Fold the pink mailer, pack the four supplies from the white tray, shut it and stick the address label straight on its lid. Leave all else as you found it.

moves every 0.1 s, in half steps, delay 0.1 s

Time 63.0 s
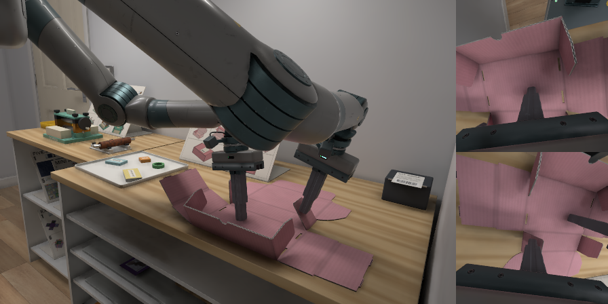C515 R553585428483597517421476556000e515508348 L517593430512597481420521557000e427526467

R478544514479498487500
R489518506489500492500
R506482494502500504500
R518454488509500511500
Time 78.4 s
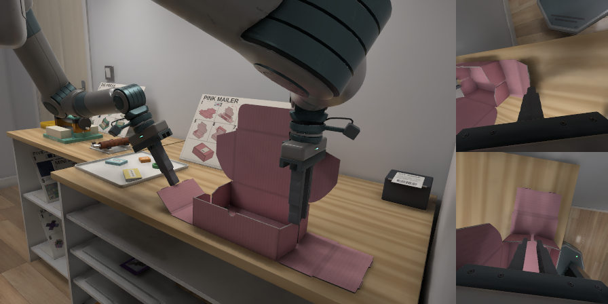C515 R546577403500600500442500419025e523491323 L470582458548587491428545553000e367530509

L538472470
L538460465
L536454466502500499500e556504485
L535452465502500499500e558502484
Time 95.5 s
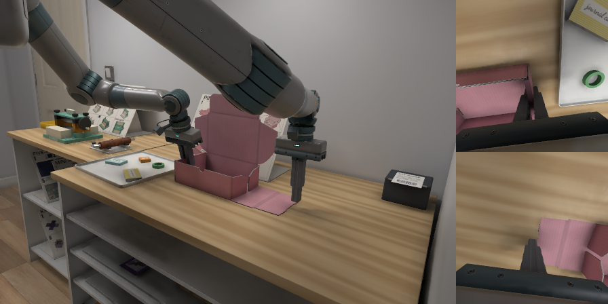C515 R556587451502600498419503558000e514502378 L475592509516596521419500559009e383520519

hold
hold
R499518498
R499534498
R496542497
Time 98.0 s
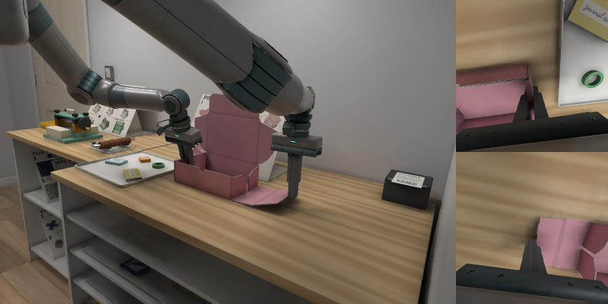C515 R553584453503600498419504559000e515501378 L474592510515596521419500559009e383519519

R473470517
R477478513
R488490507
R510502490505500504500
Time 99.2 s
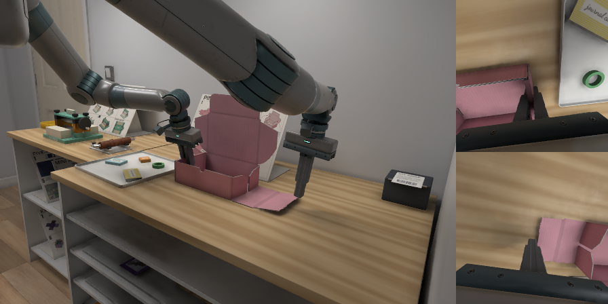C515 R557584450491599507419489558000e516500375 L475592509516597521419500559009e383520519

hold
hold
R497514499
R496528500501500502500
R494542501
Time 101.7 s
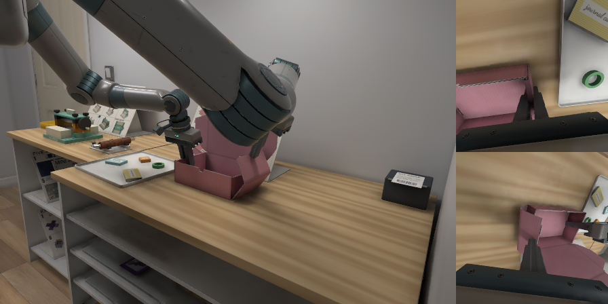C515 R525562473483588544426459554000e512511362 L474592509516597521419500559009e383520519

R543508467503500505500
R564512451502500508500
R570514448502498508500
R568522449501498506500
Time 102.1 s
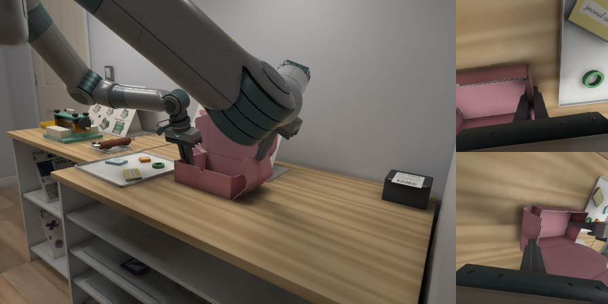C515 R533563467480587545427456553000e513510359 L475592509515597521419500559009e383520519

R563532454498498505500
R561540457497498504500
R560544460496498502500
R555550463
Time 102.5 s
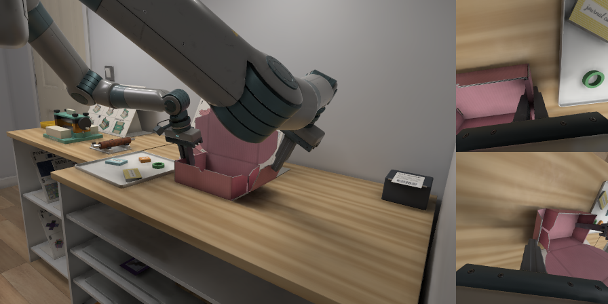C515 R544570460476587544428454552000e515508358 L475592509515597521419500559009e383520519

R548552467
R530538476
R514520488
hold
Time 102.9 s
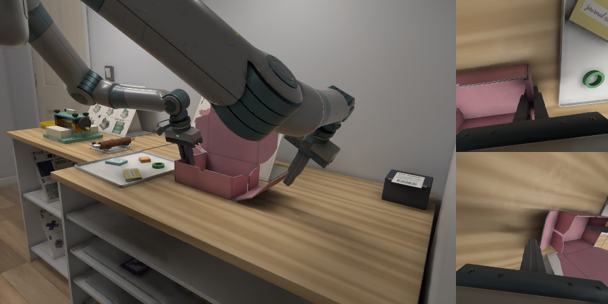C515 R550577456476587543428454552000e515508359 L475592509515597521419500559009e383520519

hold
hold
hold
R499498498
hold
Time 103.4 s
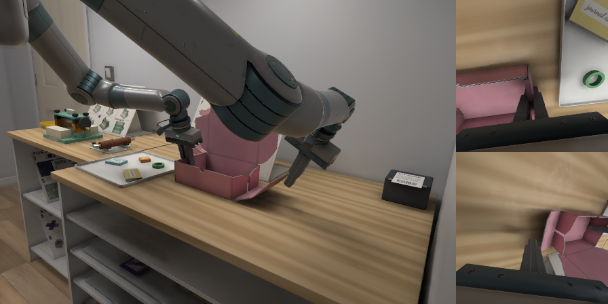C515 R550577456477587543428455552000e515508359 L475592509516597521419500559009e383520519

hold
R483498514
R469496526502502499500
R456486531504502498500
R456474524
R458464519504502498500
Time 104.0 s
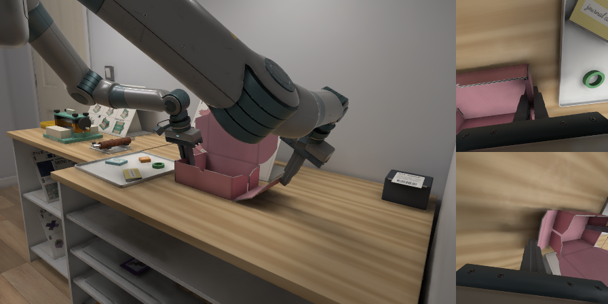C515 R546576460478587544428455553000e513510359 L475592509516597521419500559009e383520519

R457462517502502499515
R452462524504502498500
R447462532503502496529
R440470540499502494500
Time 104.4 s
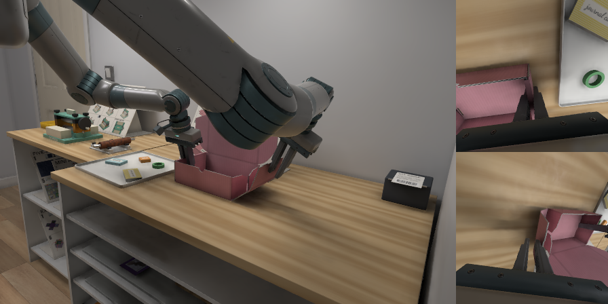C515 R539570463479587546428455553029e512512357 L475592509515597521419500559009e383520519

R437480544494500489517
R437494544490500485500e494500540
R441504542487500480515
R451514531485500476500
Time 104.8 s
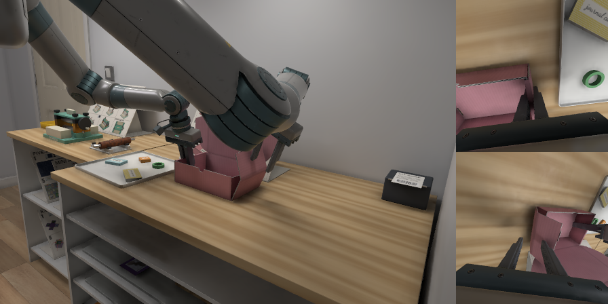C515 R529567470485589543426462555062e511512362 L475592509515597521419500559009e383520519

R460520527485498476495
R466524521483498477500
R466528521485500481505
R468532517488500486500
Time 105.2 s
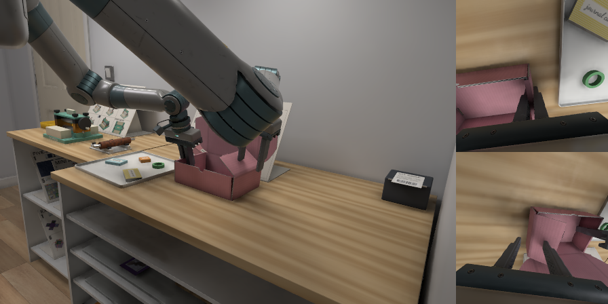C515 R522571475497594534421477557061e509513369 L475592509516597521419500559009e383520519

R474538514
R479548512493500492500
R484556509494500489487
R490558503490500485500
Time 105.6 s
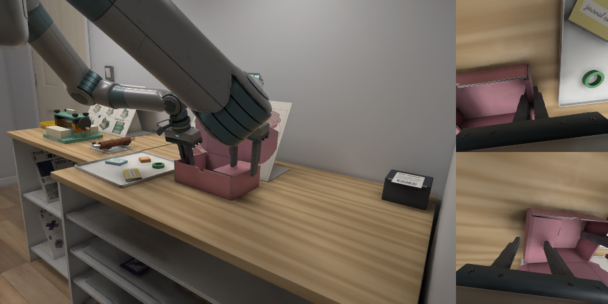C515 R518579478504596529420485559063e505515374 L475592509515597521419500559009e383520519

R499556498488500482477
R506546494488500482500
R505542493489500483485
R510528490
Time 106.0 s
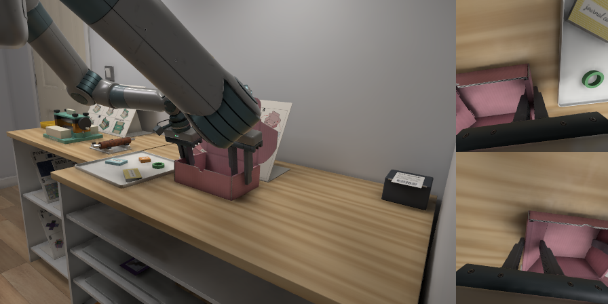C515 R519586478513597523420496559028e502516378 L474592510515597521419500559009e383520519

R505518493498498496490
R510512490
R512512489499500498490
R514512488496500497490
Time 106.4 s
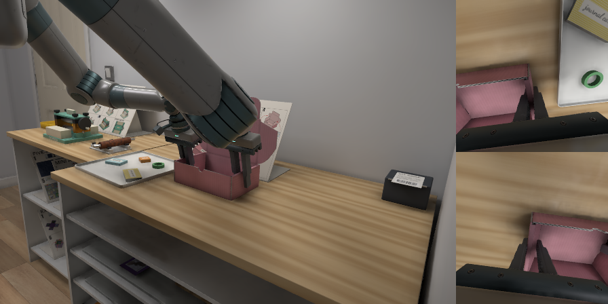C515 R520587477514596522419498559022e502517377 L474592510515597521419500559009e383520519

R513512486495500496490
R514512488495500496491
R510512490497500495492
R509512491497500495493
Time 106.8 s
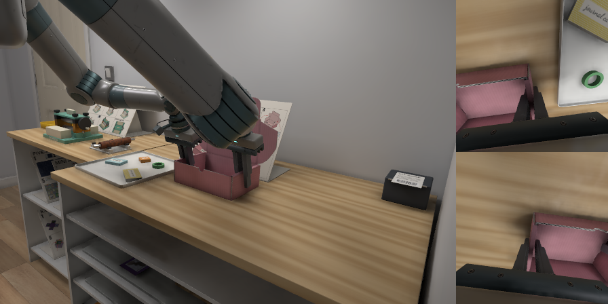C515 R521587476514597522419498559012e503516377 L474592510515597521419500559009e383520519

R505510493499500498495
R503510494500500500495
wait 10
R503520494500500500504
R503528494
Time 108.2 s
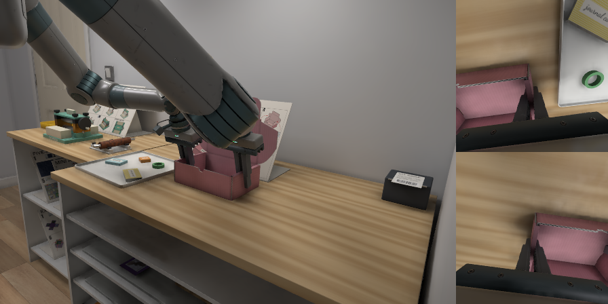C515 R521587476515597521419500559008e503516377 L474592510515597521419500559009e383520519

R503538494
R503546494
R503554494
R502558492
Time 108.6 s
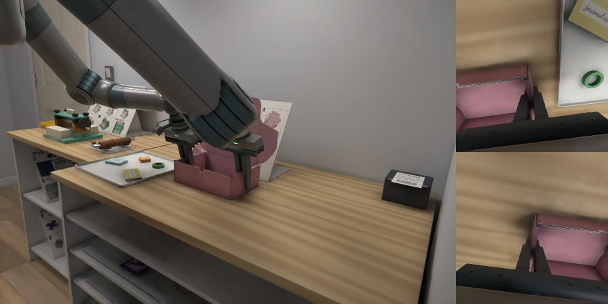C515 R522590476516596522419500559009e502517377 L474592509515597521419500559009e383520519

R502552492496502502504
R501540490
R501524490
R501508490
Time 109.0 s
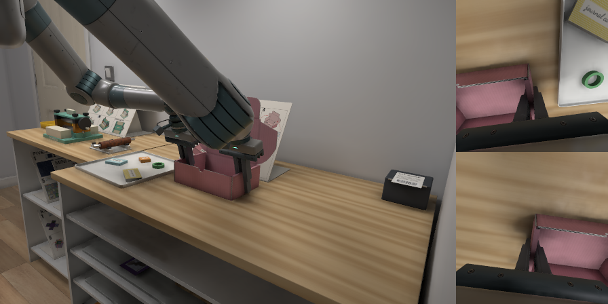C515 R522592476516596521419500559009e501518378 L474592509515597521419500559009e383520519

R501504490
hold
hold
hold
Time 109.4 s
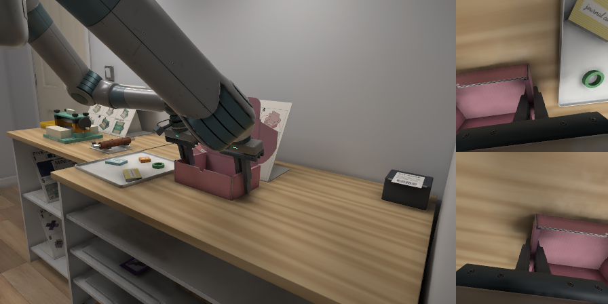C515 R522592476515597521419500559009e501518378 L475592509516597521419500559009e383520519

R501504493
hold
hold
R502504495500500500517 L499500498500498500517
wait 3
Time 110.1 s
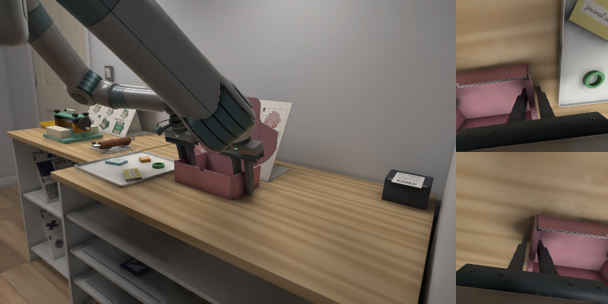C515 R522592476515597521419500559026e501518377 L475592509515597521419500558026e383520519

R501478497496500502500 L499478498497500504500
R500442496491500505500e522468520 L499440498492502507500
R497404499487500509500e533450530 L502404499487502509500
R496382497483500511500 L502384499483502511500
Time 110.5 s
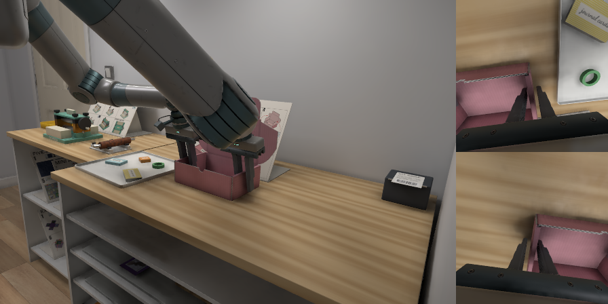C515 R522585475513598518419500559026e504514379 L475585509513598518419500559026e384517521

R495398498485500510500 L499400498485500510500
R496434497 L499436498
R496470497
hold
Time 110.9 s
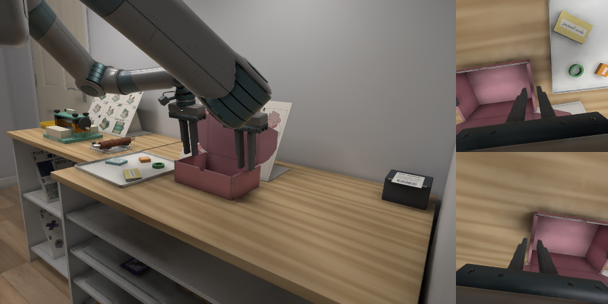C515 R521573475509599511419500559026e508508383 L475572509509599511419500559026e387512524

R499496498500500500474 L499496498500500500474
hold
hold
hold
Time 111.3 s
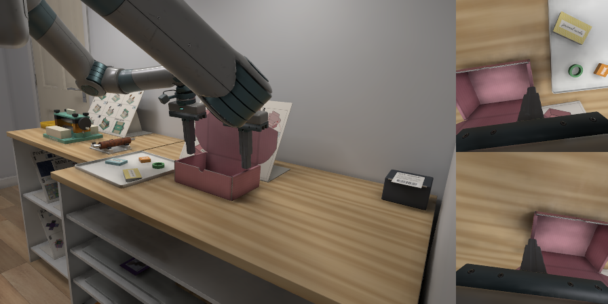C515 R521572476509599511419500559000e508508383 L475572509509599511419500559000e387512525

R496500497 L501502497
R495506498 L502506495
R494514501 L503514494
R496520500 L502520495e508502498
R497524499 L501526497
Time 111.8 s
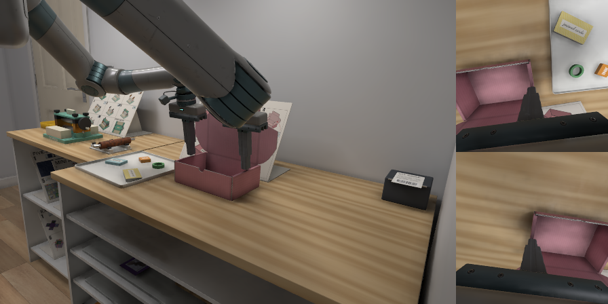C515 R521574476509599511419500559000e507509383 L475574509508599511419500559000e388513524

R499526498 L499528498
R499532498 L497532499
L497532499
R501524497 L497524499
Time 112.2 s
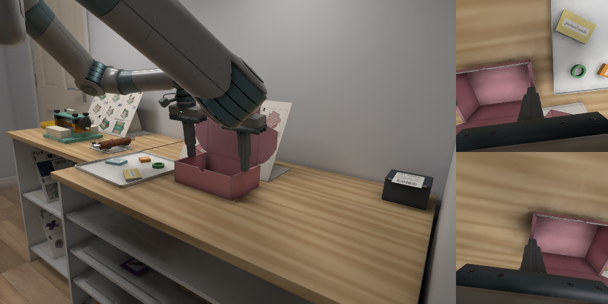C515 R521574476509599512419500559000e506509384 L475574509510599511419501559000e388512524

R501510497 L497508499
R501494497 L497494499
R501480497 L497478499
R499472498 L497472499
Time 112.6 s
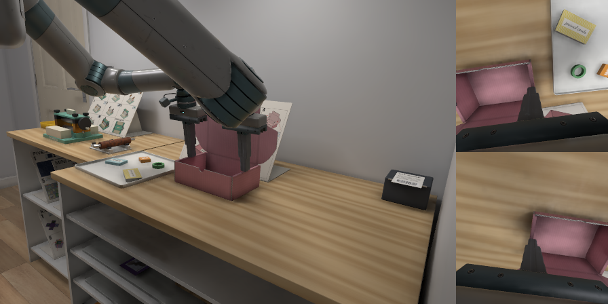C515 R521574476508599511419500559000e507509384 L476574509508599511419500559000e388513524

L498472496
hold
hold
L499498498
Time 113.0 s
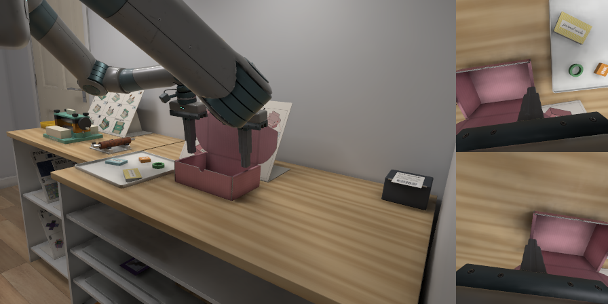C515 R521571476509599511419500559000e508508383 L475571509509599511419500559000e388512525

hold
R499498498
hold
hold
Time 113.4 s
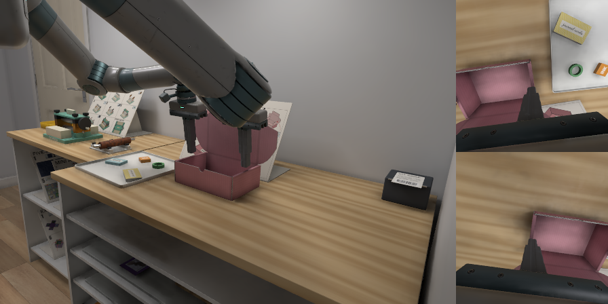C515 R521571476509599511419500559000e508508383 L475571509509599511419500559000e388511525

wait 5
L498498496
hold
hold
hold
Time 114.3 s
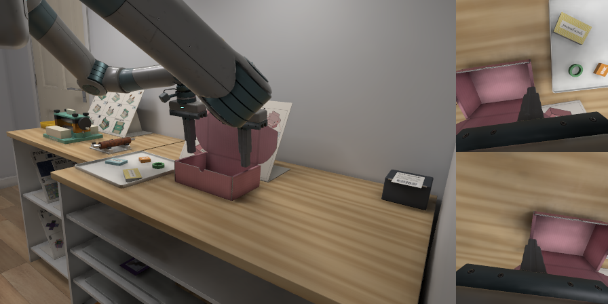C515 R521571476509599511419500559000e508508383 L475571509509599511419500559000e388512525

L500498496
R501498497 L503498496 B500499502
R503498494500502500500 L507498496501502502500 B499498505
R508498489500504500500 L511498496501504502500 B499496508
R512498484500506500500 L517496493500506500500 B498495511
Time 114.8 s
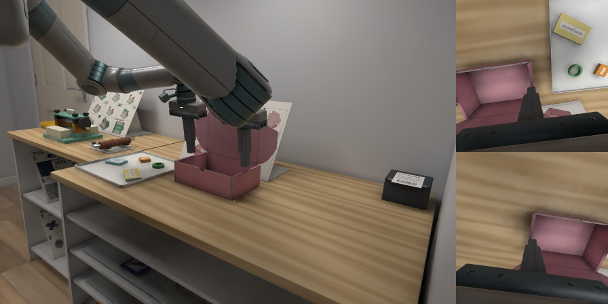C515 R520571476509599511419500559000e508508384 L475571509508599511419500559000e388511524

R515498482500506500500 L523498492500506500500 B498493514
R518498479500508500500 L527498492500508500500 B497491517
R521498477500510500500 L531498490502510499500 B497490519
R524498473500510500500 L535498490502510499500 B497490521
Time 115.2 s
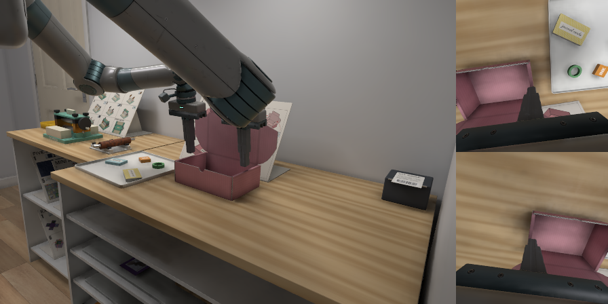C515 R520571477508599511419500559000e510509384 L474571509508599511419500558000e386511520

R524498473500510500500 L537496489502512499500 B497489522
R526498472500510500500 L538498490500512500500 B496488523
R527498471500512500500 L540498489500512500500 B496488523
R527498469500512500500 L540496489500510500500 B496488523
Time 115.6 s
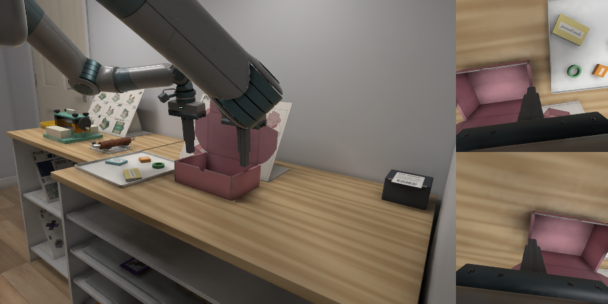C515 R520571477508599511419500558000e513509384 L474571509508599511419500559000e385510514

R526498472500512500500e513496482 L540496489499510498500 B497488523
R524500473500510500500e513494482 L536498491500510500500 B497489522
R523498476500510500500 L535498492500510500500 B497490520
R518498479500510500500 L530498493502510499500 B497491517
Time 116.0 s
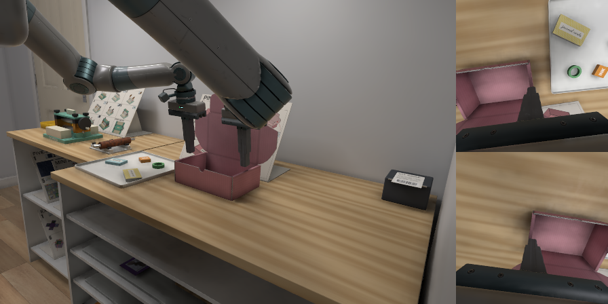C515 R520571477508599511419500558000e517508384 L475571509508599511419500558000e384509508

R516498480500508500500 L524498494502508499500 B498492515
R514498483500506500500 L521498493502506499500 B498494513
R511498487500504500500 L518498495500506500500 B498496510
R507498492500504500500 B499497506
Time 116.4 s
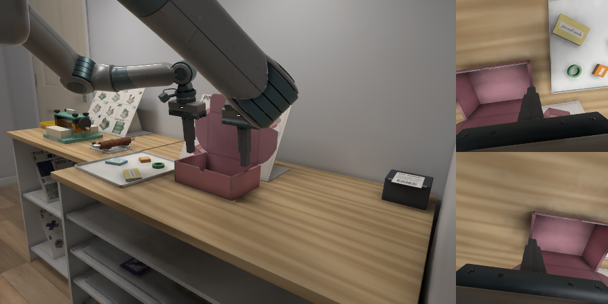C515 R520571477508599511419500558000e519509384 L475571509508599512419499559000e384509505

L504498498
hold
hold
hold
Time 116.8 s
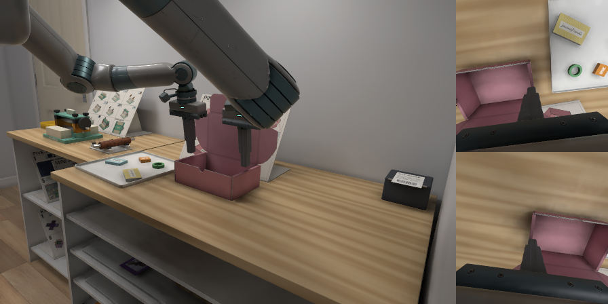C515 R521571476508599511419500559000e519509384 L475571509508599511419500559000e385509504

hold
R512472484500486500510 L475476514502506499510
R527448471502472499519 L449458532502512499517
R544432460503460501500 L419460556503518496500
R547434453503454501509 L401480568503524496511
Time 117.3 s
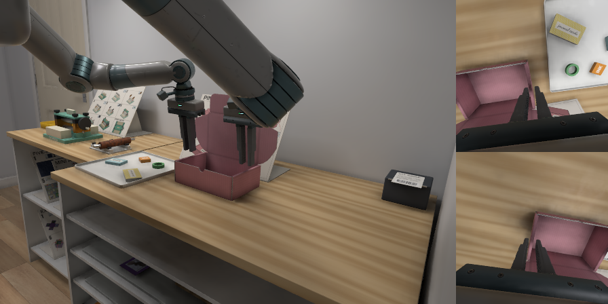C515 R523566474508599512414500552019e524506379 L471567512509599512422499562017e378506508

R550440454503450501500 L388498575503526496500
R548442455503450501506 L383506578503528496511
R548446462503450501500 L383508578503528496500
R544448469503450501503 L386512579504528495510e378464519
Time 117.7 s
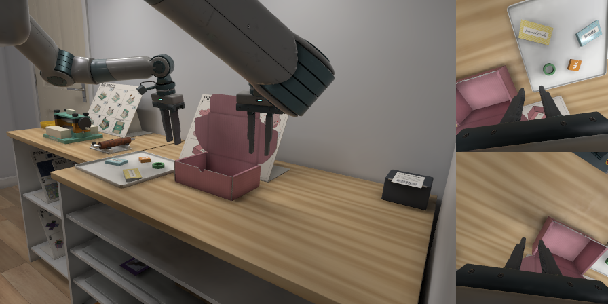C515 R532557466503599515403499526034e532499370 L453567525513598512432500573039e356502514

R541450480501450502500 L388526575504526495500e385466511
R538452486501450502500 L394544572504526495508
R537454496503452501500 L400562567503524496500
R534456500503452501500 L408570562503522496500
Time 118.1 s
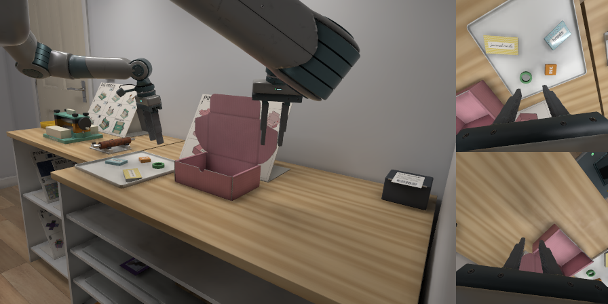C515 R539548463498599517400498497037e537492367 L435572538517598511444500583057e338498515

R531458506503450501500 L436554542
R530458509503450501500 L466528521
R531458510503450501500 L489508506502502499500
R531458510502450499500
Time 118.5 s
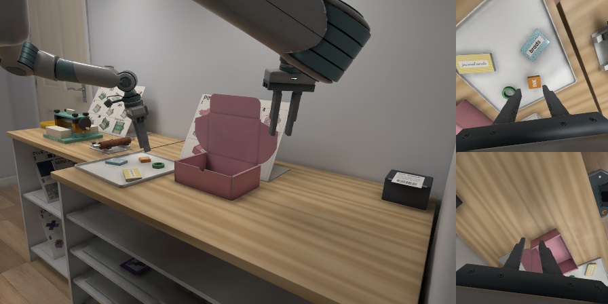C515 R544542464492598517405498469037e539486369 L425580545520597511451501587057e331497513

R531458510504450498500
R529458511504450500500
R529458511504452500500
R531458510503452501500
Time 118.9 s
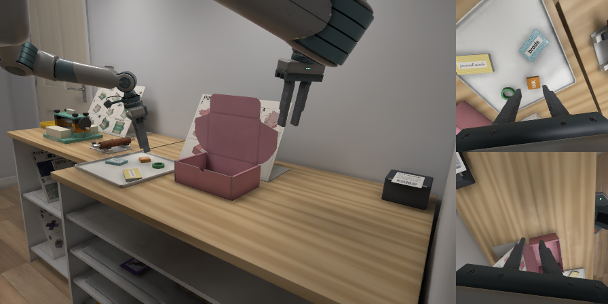C515 R549535467488598516418499443037e541480374 L425580545520597511451500587057e331497513

R530458509502452499500
R528460510502454499500
R519470506502466499500
hold
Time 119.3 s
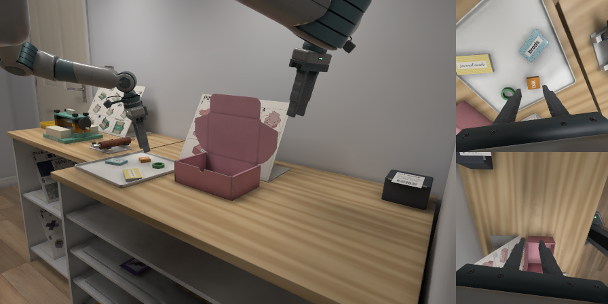C515 R554529469484598513437499422037e541474379 L425580545520597511451500587057e331497513

hold
hold
hold
hold
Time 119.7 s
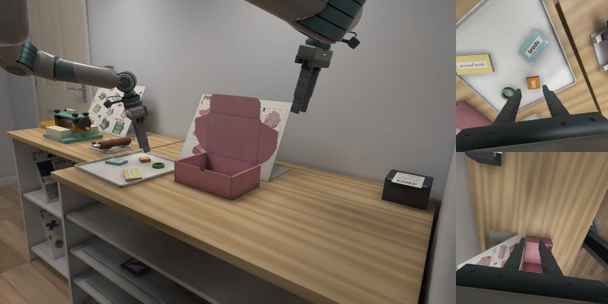C515 R555527469483598512441500419037e541473380 L425580545520597511451500587057e331497513

hold
L494524501
L489550504
L489564504
L492556502
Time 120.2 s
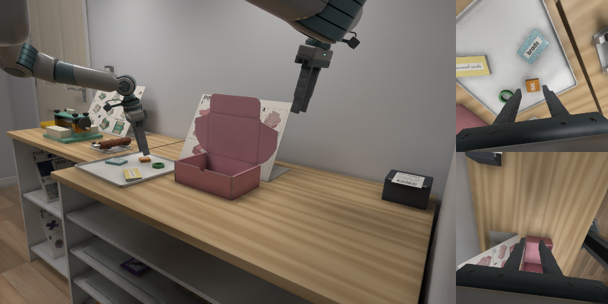C515 R555527469483598512441500420037e541474380 L423588546520597511451500587057e332499512

R499498498 L497534499
hold
hold
L499498498500500500460
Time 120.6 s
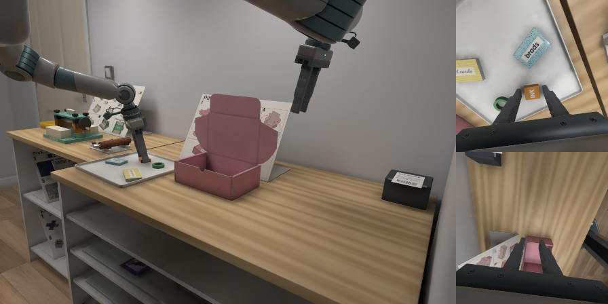C515 R555527469483598512441500420037e541473380 L423591546520597511451500587057e333501511

L499498498500500500460
L499498498500500500460
L499498498500500500490
L499490498500500500490
L499452498500500500490
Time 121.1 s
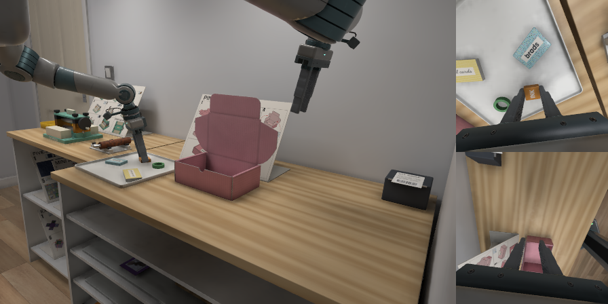C515 R555527469483598512441500420037e541473380 L423591546520597511451500587039e333501511

L503406496
L513374491500498500500
L529372482500496500500
L559398465500492500500e543480524
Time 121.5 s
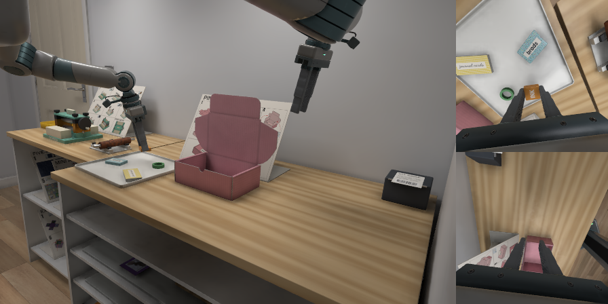C515 R555527469483598512441500420037e541473380 L426572545520597512450500586039e330495514

L589430451500488500500
L612464438498484501500
L622484435500482500500
L624494431500482500500
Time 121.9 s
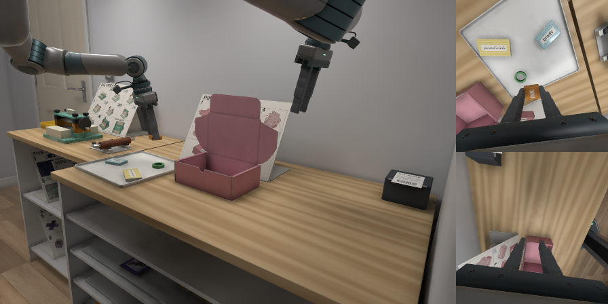C515 R555527469483598512441500420037e541474380 L444566535518597513442500582039e344497516

L624496431502482499500
L624496431502482499500
L624496431502482499500
L624496431500482500500e638518469
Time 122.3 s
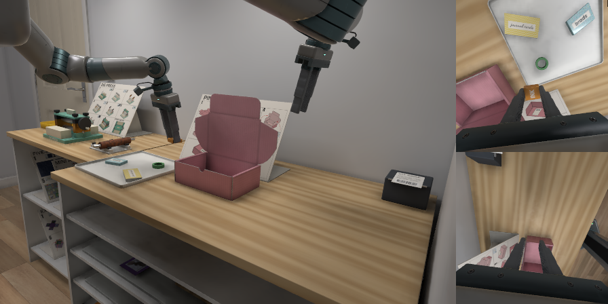C515 R555527469483598512441500420037e541474380 L465566524517597515434500575039e365504512

L624498431500482500500
L623498432500482500500
L623498432502482499500
L623496432502482499500
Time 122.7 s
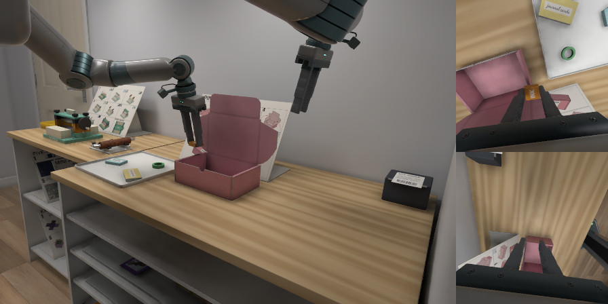C515 R555527469483598512441500420037e541474380 L483566514515598516427500569039e387506506

L621498433502482499500
L612512438502484499500
L595528445501486497500e605494438
L562526464501490497500
